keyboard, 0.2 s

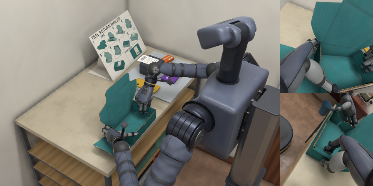R 38 1115 1215, 3 100 6, -54 7 -84, 12, tips 15 33 123, 23 60 125, 6 60 124, -10 40 63, -21 39 57. L -80 1109 1062, 43 50 75, 89 -7 -46, 96, tips 24 36 108, 21 -129 108, 3 -128 111, -12 -123 111, -28 -118 92. Base. Camera 1980, 0 64 77, 100 0 0

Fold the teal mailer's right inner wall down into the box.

R> d1 r4 w1 x11 thumb 0 3 -1 index 0 -1 0 middle 0 -2 0 ring 0 1 -1 little 0 1 -1 L> thumb 0 0 -1
